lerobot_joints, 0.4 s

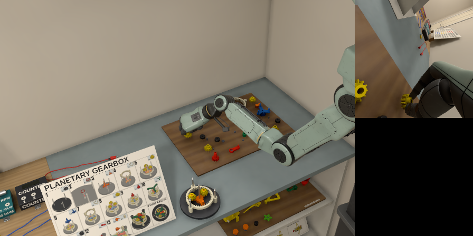R joints -20 25 74 33 -60 -90, 701 330 53, 55 7 -84, -5 100 5, 3, tips 19 39 149, 22 70 150, 8 53 81, -13 50 72. Torso joints 668. Base. Camera -620 694 1271, 75 -18 -64, -30 -95 -8
{"j1.pos": -20.3, "j2.pos": 25.4, "j3.pos": 74.0, "j4.pos": 33.1, "j5.pos": -60.3, "j6.pos": -89.5, "grip.pos": 3, "thumb_x.pos": 19.4, "thumb_y.pos": 39.1, "thumb_z.pos": 148.9, "index_x.pos": 21.7, "index_y.pos": 70.3, "index_z.pos": 150.4, "middle_x.pos": 7.9, "middle_y.pos": 53.1, "middle_z.pos": 80.8, "ring_x.pos": -13.3, "ring_y.pos": 49.8, "ring_z.pos": 71.7, "t1.pos": 667.6, "forward.pos": 0.0, "left.pos": 0.0, "turn_left.pos": 0.0}

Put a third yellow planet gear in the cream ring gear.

{"j1.pos": -21.3, "j2.pos": 21.7, "j3.pos": 88.6, "j4.pos": 34.5, "j5.pos": -72.8, "j6.pos": -88.8, "grip.pos": 0, "thumb_x.pos": 20.3, "thumb_y.pos": 44.1, "thumb_z.pos": 146.9, "index_x.pos": 22.5, "index_y.pos": 65.3, "index_z.pos": 148.4, "middle_x.pos": 7.8, "middle_y.pos": 53.0, "middle_z.pos": 80.5, "ring_x.pos": -13.2, "ring_y.pos": 49.3, "ring_z.pos": 72.0, "t1.pos": 667.6, "forward.pos": 0.1, "left.pos": 0.0, "turn_left.pos": 0.0}
